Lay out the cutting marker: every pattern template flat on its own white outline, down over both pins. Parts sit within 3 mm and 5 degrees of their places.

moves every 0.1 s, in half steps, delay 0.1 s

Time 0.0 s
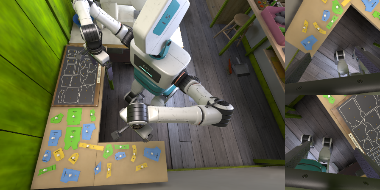C566 R458676360500600500427500568128e434623430 L505674278500600500427500568128e579620285

hold
R500494500 L500494500
R500480500e500482500 L500480500e500482500
R500464500e500464500 L500464500e500464500
R500454500e500456500 L500454500e500456500
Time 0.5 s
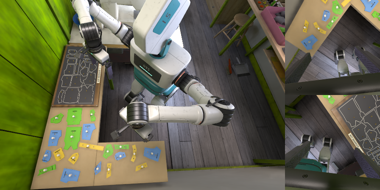C566 R458672360500600500427500568128e434621430 L505670278500600500427500568128e579618285

R500454500e502458499 L500454500e498458501
R500460500e500460500 L500460500e500460500
R500472500e498462501 L500472500e502462499
L500488500
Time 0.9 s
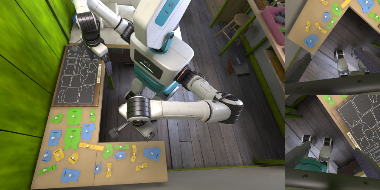C566 R458663360500600500426500568128e434612429 L505661278500600500427500568128e579609285

hold
hold
hold
hold
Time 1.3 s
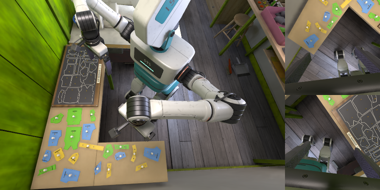C566 R458662360500600500427500568128e434609430 L505660278500600500427500568128e579606285

hold
R496500495
R490502485498502501500
R482508468498504501500e490510475
R475514454497506500500e482518463
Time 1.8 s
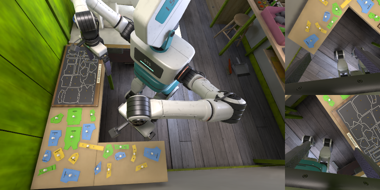C566 R457663358500600500427500568128e434609429 L505660278500600500427500568128e579606285

R464520441496508501500e480524454
R458526431494508502500e478532445
R454536422494510502500e478540438
R450546417496512501500e478548435
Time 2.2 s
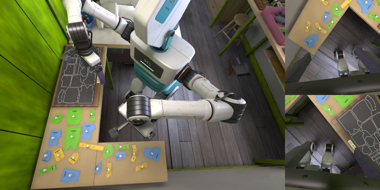C566 R450667346499600497431501572128e430615418 L505660278500600500427500568128e579606285

R448558418496514501500e479558434
R448570421496516501500e481566436
R449578425497518500500e485572437
R454586434499518498500e489576442
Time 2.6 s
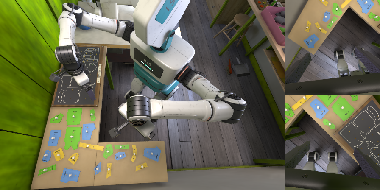C566 R437681326499600495440503580128e425631400 L505660278500600500427500568128e579606285

R460592445500518500500e492580450
R464590457503518500500e498572457
R470586467503516500500e500568466
R477576478502512499500e501556476
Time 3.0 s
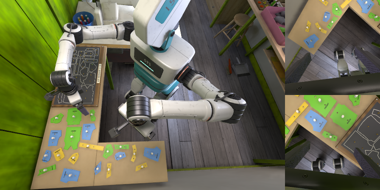C566 R430699316499600497450502587128e424644392 L505660278500600500427500568128e579606285

R483562486503510500500e503548485
R488544492503508500500e504534486
R495526497e500518497
hold
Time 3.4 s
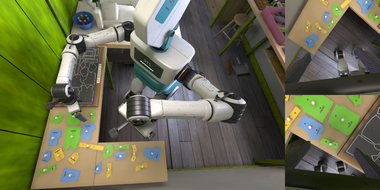C566 R426713312500600500457500590128e425654387 L505660278500600500427500568128e579606285

hold
hold
hold
R502516499500508500460 L513520503
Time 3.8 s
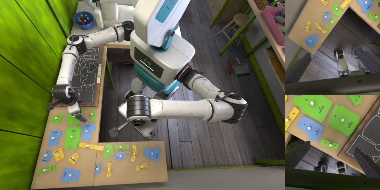C566 R425714312500600500458500591128e424655387 L505660278500600500427500568128e579606285

R503534500500518500460 L526544507
R507548502500530500460 L543564511
R507550502500540500460 L560576516
R510548502500552500460 L577580522e579536486
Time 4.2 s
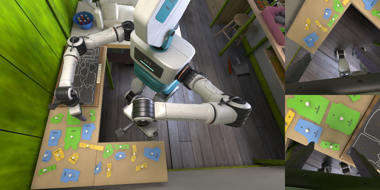C566 R426721313500600500470500595094e424658388 L511669279500600500427500568128e586609282

R510542502500560500460 L587580524e588552484
R511532504500562500460 L591576526e588570482
R510520502500562500460 L590572524
R511510504500562500462 L582560524
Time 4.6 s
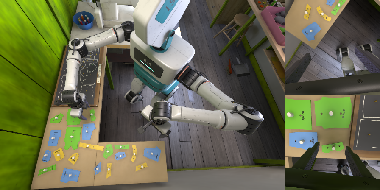C566 R428730313500600500513500599065e424663388 L529686284499600500427500568128e605621278

R511502504500562500500 L568548519e560566497
R510500502500562500500 L550534513e543556498
R510500502500562500500 L533522509
R510502502500556500500 L517510504
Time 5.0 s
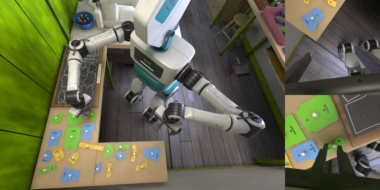C566 R431731314500600500557500582027e424664388 L544698289499600500427500568128e619635278

R507506502500548500500
R507512502500538500500
R504516502500528500500
R501520502500518500500
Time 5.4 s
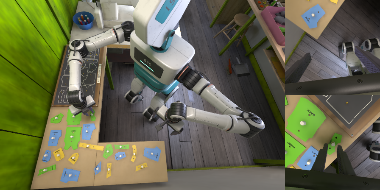C566 R432732314500600500583500556027e424665389 L546699289500600500427500568128e621637278

R501524502500510500500
R501522502
R500516500
hold
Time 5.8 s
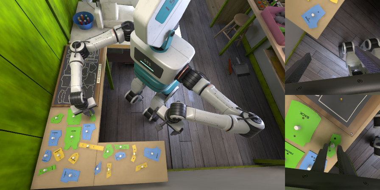C566 R433737315500600500588500548027e424667389 L546699289500600500427500568128e620637278

R502502499
hold
R500500500
R500502500
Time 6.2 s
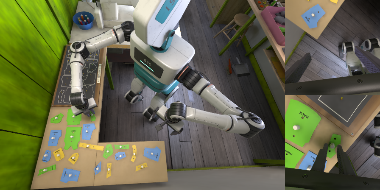C566 R433738314500600500588500548027e424668389 L546699289500600500427500568128e620637278

R500512500
R500522500
R498522501
R499516498
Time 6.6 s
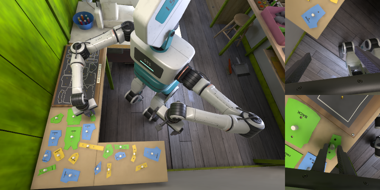C566 R433741315500600500588500548027e424669389 L546699289500600500427500568128e620637278

R500510500
hold
hold
hold
R500500500500500500483
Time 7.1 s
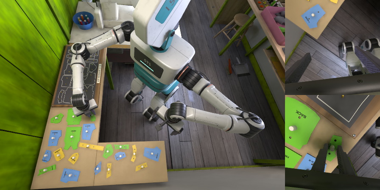C566 R433743314500600500588500548027e424670389 L546699289500600500427500568128e620637278

hold
hold
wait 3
R500498500500500500497
R500496500500500500497
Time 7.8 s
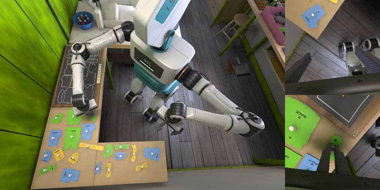C566 R433743315500600500588500548012e424670389 L546699289500600500427500568128e620637278

R498482501500500500497
R497460505500498500497
R491446518500494500497
R482446535500488500497
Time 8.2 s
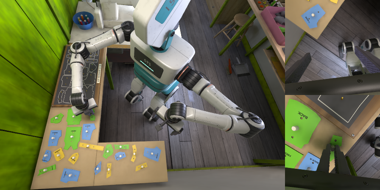C566 R433739315500600500587500549012e424668389 L546699289500600500427500568128e620637278

R472458557500482500497
R464472579500476500497
R455486594502470499497
R449496604502466499497
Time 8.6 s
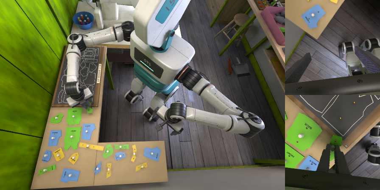C566 R427729327499600500580501560012e419664402 L546699289500600500427500568128e620637278

R448500610502466499497
R448500613502466499497
R448500613502464499497
R447502611502464499497
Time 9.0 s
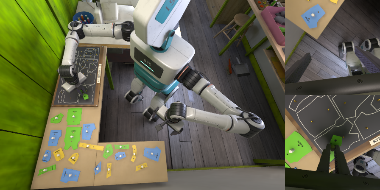C566 R415729351500600499562501579012e416663426 L546699289500600500427500568128e620637278

R448500610501464502497
R448500610501464502497
R447500611502464499497
R445500610502464499497
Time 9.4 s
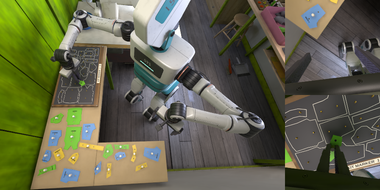C566 R404729376500600499538501592012e420662449 L546699289500600500427500568128e620637278

R447500609501464502497
R448500610501464502497
R447500611503464500497
R447500611503464500497
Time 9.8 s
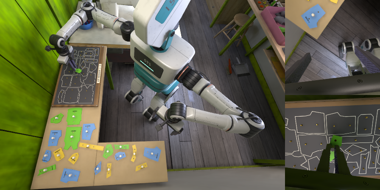C566 R392729400500600499512501599012e428660466 L546699289500600500427500568128e620637278

R450502606500466500497
R455504597500468500497
R459508583501472502505
R467512566501478502500
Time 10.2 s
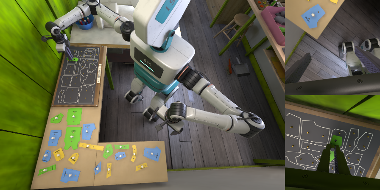C566 R381729423501600499486501599012e435659475 L546699289500600500427500568128e620637278

R475516549501484502500
R484518534501490502500
R491518520501494502500
R496516511500496500500
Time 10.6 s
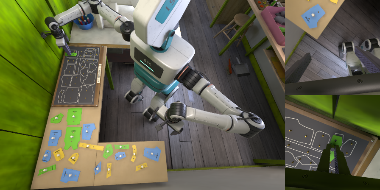C566 R375732435500600500474500596012e437658477 L546699289500600500427500568128e620637278

R498510504
hold
hold
hold
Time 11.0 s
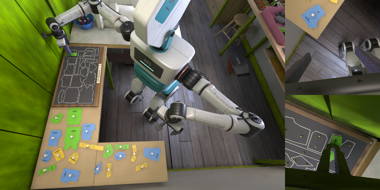C566 R375735436500600500472500596012e437658477 L546699289500600500427500568128e620637278

hold
R502506499
R502514499500498500500
R502516499
R500516500
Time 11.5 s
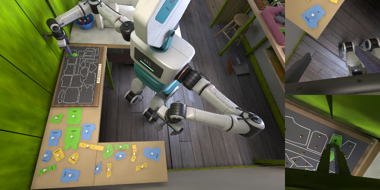C566 R375737436500600500471500596012e437658477 L546699289500600500427500568128e620637278

R500516500
R500514500
hold
hold
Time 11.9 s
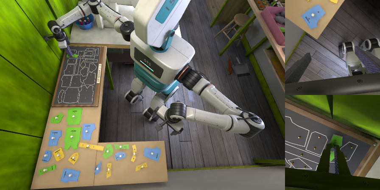C566 R375739436500600500471500596012e437658477 L546699289500600500427500568128e620637278

hold
R500502500500500500514
hold
hold
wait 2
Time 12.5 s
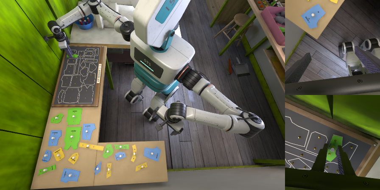C566 R375740436500600500471500596026e437658477 L546699289500600500427500568128e620637278

hold
R500498500
R498494501
R502482499
R506464495
R520456486500496500500
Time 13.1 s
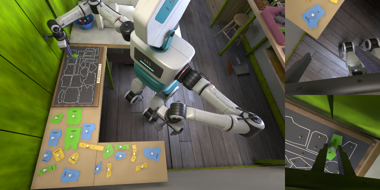C566 R375737436500600500471500596026e437658477 L546699289500600500427500568128e620637278

R538464471500492500500
R564476455500490500500
R587484442502486499500
R594492441502484499500
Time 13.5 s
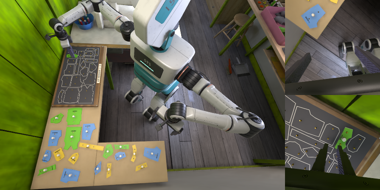C566 R386730428499600500465500594026e440657480 L546699289500600500427500568128e620637278

R587498449499486498500
R572500461499488498500
R551500474499492498500
R529502484499496498500
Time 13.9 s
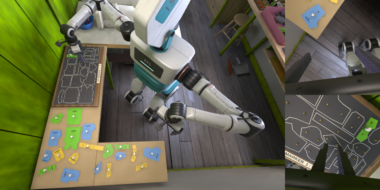C566 R403729418499600500456499590026e442655482 L546699289500600500427500568128e620637278

R511502494
hold
R500500500
hold
B502500503
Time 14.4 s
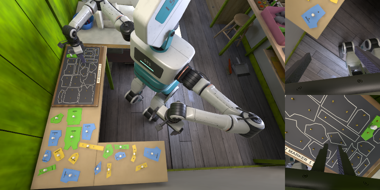C566 R406729417500600500455500589026e443655482 L546699289500600500427500568128e620637278

B507500512
B514500525
B521501538
R499500496502498499500 L502502499 B527501550
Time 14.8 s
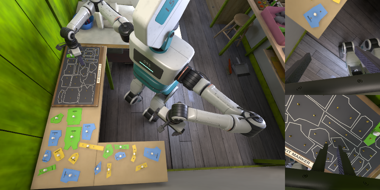C566 R403729410500600500452500588026e437655476 L548699287500600500424500565128e623637279

B532502559
B537502566
B540503571
B541503574
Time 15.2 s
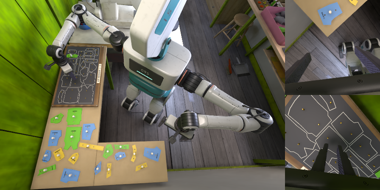C566 R394729373500600500436500577026e415655445 L558699278500600500414500551128e633637283

B540503574
B539502572
R500500500 B536502567
B532502560
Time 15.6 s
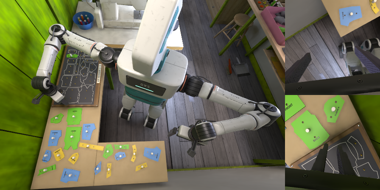C566 R391729325500600500421500561026e396656399 L573699269500600500405500530128e645637291

B528502550
B522501540
R500500503 B515500528
B508500515
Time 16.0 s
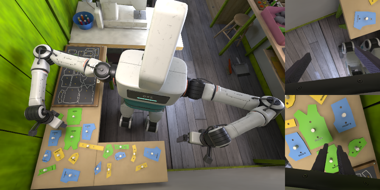C566 R396729291500600501412500547026e389656365 L584699265500600500401500515128e652637298

R498500504 L498498501
hold
hold
hold
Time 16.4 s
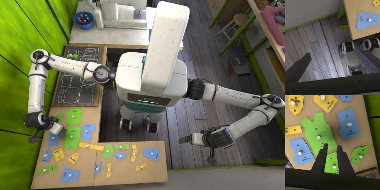C566 R397729286500600500411500545026e389655360 L586699265500600500401500512128e653637299

hold
R496502485500506500500
R488504466500514500500
R481506443500522500500
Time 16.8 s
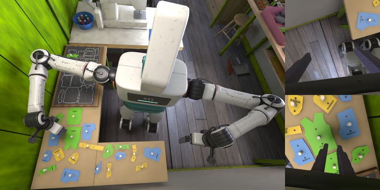C566 R397729285500600500412500547026e388656359 L586699265500600500401500512128e652637299

R475506422500528500500
R467506403500536500500
R462504388500544500500
R462504381498546501500
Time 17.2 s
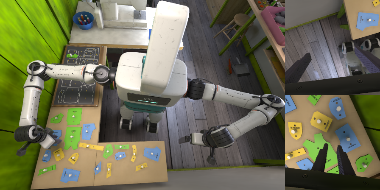C566 R391730268501600501424500565026e386661343 L586699265500600500401500512128e652637299

R463502383500546503500
R465504394500542503500e529514393
R469512406498536501500e533504405
R475520425497528503500e531504425
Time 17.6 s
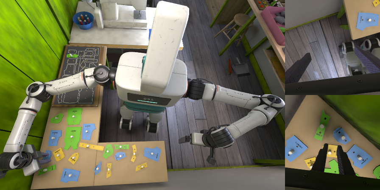C566 R384731244501600502450499586026e391666317 L586699265500600500401500512128e652637299

R481526446497520503500e528514443
R486532467497512503500e519514466
R492538484498506501500
R495534494
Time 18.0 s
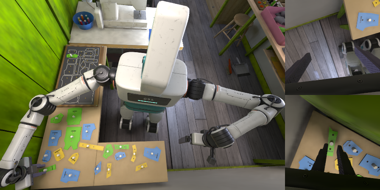C566 R380737231501600501464500593026e397668304 L586699265500600500401500512128e652637299

R499528496
R499516498
hold
hold
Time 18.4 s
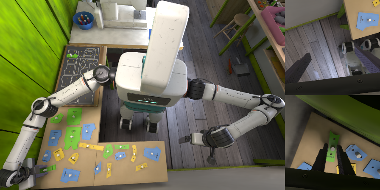C566 R379743230501600500465500594026e399670302 L586699265500600500401500512128e652637299

hold
R500500500500500500483
hold
hold
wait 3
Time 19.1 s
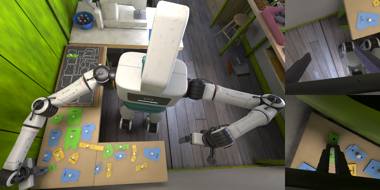C566 R379743230501600500465500594013e399670302 L586699265500600500401500512128e652637299

R500498500
R500496500500500500496
R501482502
R505460503
R517448512
